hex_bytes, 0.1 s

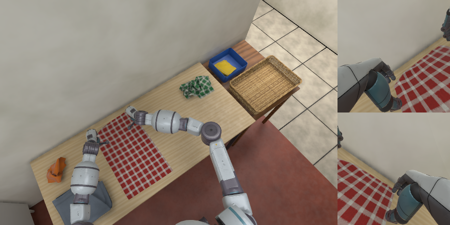R -320 1421 647, -6 99 8, -59 -11 80, 60, tips 21 18 154, 30 98 155, 6 99 154. L -564 1414 478, -6 99 10, 50 12 -86, 60, tips 21 -18 153, 30 -98 155, 6 -98 154. Base. Camera 1500, -3 90 43, 100 4 0

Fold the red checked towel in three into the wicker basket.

80675881883C7FB8267E180080080080080080080080080081088881D7C58047F47E8800800800800800800800800800800800800
